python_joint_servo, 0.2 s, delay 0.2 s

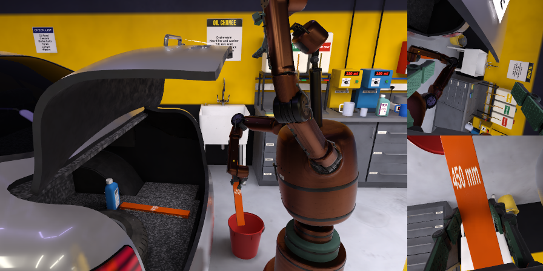R joints 82 61 -117 114 -126 90 -13, 400 -448 617, 6 -72 -70, 99 14 -5, 53. L joints 137 62 -33 54 -58 103 -108, 403 123 1589, 29 -84 -45, -7 -49 87, 138. Torso joints 258. Camera 580 1313 1563, 3 -95 -31, -100 -3 0
right.servo_j([1.439, 1.058, -2.050, 1.983, -2.207, 1.564, -0.232])
right.gripper.move(0.053)
left.servo_j([2.394, 1.082, -0.575, 0.941, -1.021, 1.799, -1.889])
left.gripper.move(0.138)
torso.move(0.258)

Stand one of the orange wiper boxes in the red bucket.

right.servo_j([1.379, 1.016, -2.082, 1.919, -2.263, 1.567, -0.208])
right.gripper.move(0.040)
